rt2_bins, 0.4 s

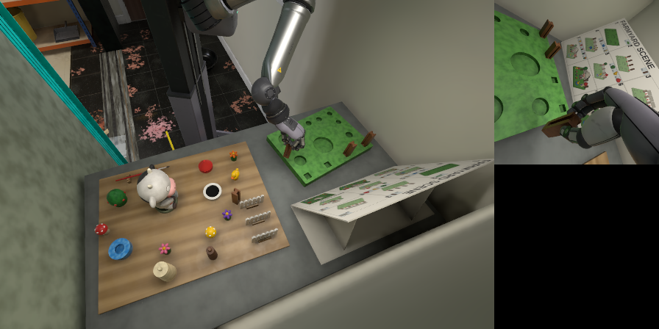R 373 -396 134, 0 0 -100, 96 -29 0, 15, tips 13 26 104, 20 54 105, 5 54 105, -8 35 47. Base. Camera 309 -852 702, -8 53 -84, 99 17 1

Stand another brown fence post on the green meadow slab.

0 192 136 125 128 127 68 252 128 128 128 128 128 128 128 128 128 128 128 128 128 128 128
